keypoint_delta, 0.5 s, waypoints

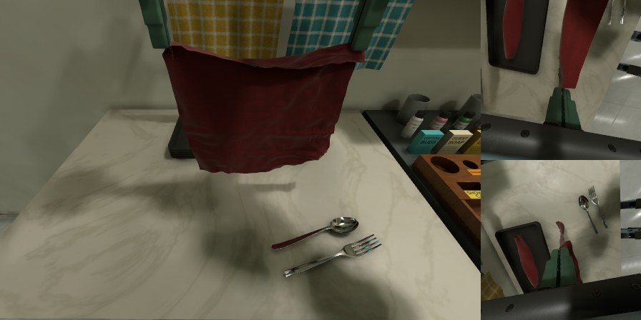R 163 81 316, 0 100 -1, 0 -1 -100, 2. L -111 81 322, -1 100 -1, -1 -1 -100, 2. Base. Head 0 45. Camera 1204, 0 71 71, 100 0 0

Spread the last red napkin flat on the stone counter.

R500500500500500504500500495 L500500499500500496500500505 B496513500
